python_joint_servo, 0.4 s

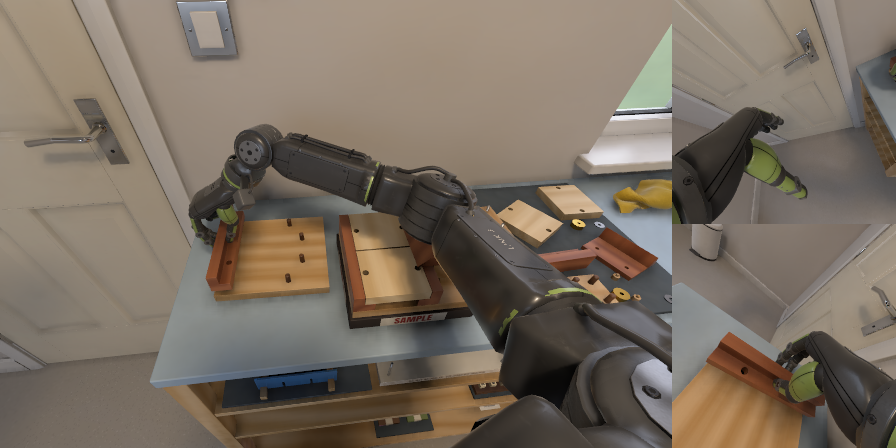R joints 74 22 -69 71 86 -63 -26, 582 -21 71, 4 2 -100, 36 93 3, 12, tips 14 32 124, 25 60 125, 4 60 125, -10 43 56, -22 42 51. L joints 109 65 -72 102 83 -93 36, 479 329 318, 0 0 -100, -100 0 0, 96, tips 15 12 123, 21 -106 124, 4 -106 125, -13 -107 122, -28 -104 102. Torso joints 339. Base. Camera 95 -36 513, 65 -33 -69, -45 -89 0
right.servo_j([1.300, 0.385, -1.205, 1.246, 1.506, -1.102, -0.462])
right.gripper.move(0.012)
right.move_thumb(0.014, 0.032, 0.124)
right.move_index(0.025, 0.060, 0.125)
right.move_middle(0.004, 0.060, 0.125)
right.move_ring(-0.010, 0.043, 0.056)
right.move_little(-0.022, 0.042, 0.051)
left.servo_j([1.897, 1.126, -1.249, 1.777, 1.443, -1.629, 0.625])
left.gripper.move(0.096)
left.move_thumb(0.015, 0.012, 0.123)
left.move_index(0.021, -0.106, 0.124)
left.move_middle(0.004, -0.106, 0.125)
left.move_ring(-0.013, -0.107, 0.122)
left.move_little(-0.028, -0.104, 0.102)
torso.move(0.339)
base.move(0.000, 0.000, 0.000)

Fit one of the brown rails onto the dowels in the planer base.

right.servo_j([1.276, 0.380, -1.212, 1.229, 1.498, -1.085, -0.481])
right.gripper.move(0.000)
right.move_thumb(0.021, 0.070, 0.105)
right.move_index(0.021, 0.042, 0.118)
right.move_middle(0.005, 0.041, 0.115)
left.servo_j([1.897, 1.124, -1.249, 1.773, 1.442, -1.629, 0.623])
